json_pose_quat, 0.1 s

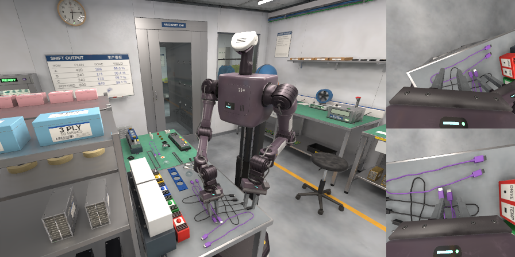R 431 98 55, 9 23 -97, 93 -37 0, 30. L 345 241 134, 29 1 -96, 69 -69 20, 30. Base. Camera 999 537 790, -66 -66 -36, -70 71 -2
{"right": {"position": [0.431, 0.098, 0.055], "rotation": [0.071, -0.821, -0.558, -0.103], "gripper": 0.030}, "left": {"position": [0.345, 0.241, 0.134], "rotation": [0.050, 0.910, 0.388, 0.136], "gripper": 0.030}, "base": [0.000, 0.000, 0.000]}

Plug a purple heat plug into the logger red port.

{"right": {"position": [0.429, 0.085, 0.033], "rotation": [0.073, -0.811, -0.572, -0.102]}}
